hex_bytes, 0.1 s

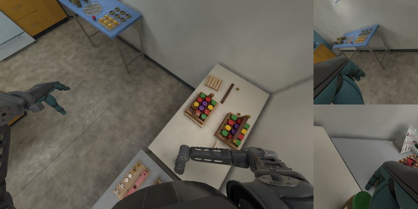R 166 906 -168, -1 100 0, -18 0 -98, 39, tips 15 10 124, 15 83 125, 7 43 74, -10 40 66. L -410 432 178, 0 100 0, 18 0 -98, 96, tips 15 12 123, 21 -106 124, 4 -106 125, -13 -107 122. Base. Camera 1782, 0 94 34, 100 0 0

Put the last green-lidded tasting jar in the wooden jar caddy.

800800800800800800A5A7FA83D8008007BF800800800800800800800800800800800800800000800800800800800800800800800800800800800800800
